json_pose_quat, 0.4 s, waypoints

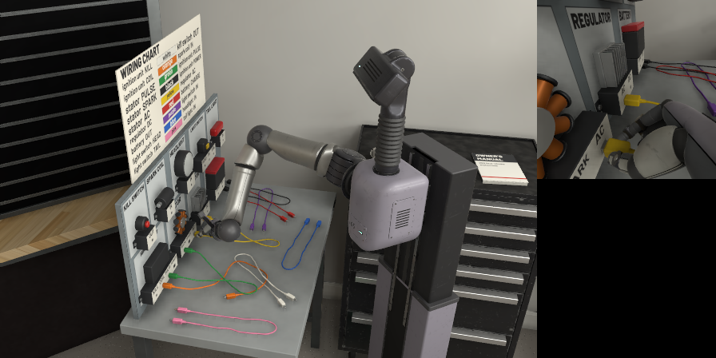R 432 -452 58, 61 -52 -60, -69 -72 -7, 5, tips 10 28 104, 13 52 105, 6 38 53, -9 36 47. Base. Camera 836 1043 1122, -35 -80 -49, -91 40 -1
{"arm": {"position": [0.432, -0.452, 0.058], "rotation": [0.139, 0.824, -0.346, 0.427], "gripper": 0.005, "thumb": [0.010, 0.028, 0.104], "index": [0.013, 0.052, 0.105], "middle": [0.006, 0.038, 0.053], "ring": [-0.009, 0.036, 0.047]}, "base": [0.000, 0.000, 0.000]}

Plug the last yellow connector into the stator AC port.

{"arm": {"position": [0.441, -0.457, 0.057], "rotation": [0.144, 0.818, -0.358, 0.428], "gripper": 0.000, "thumb": [0.019, 0.063, 0.085], "index": [0.021, 0.015, 0.083]}}
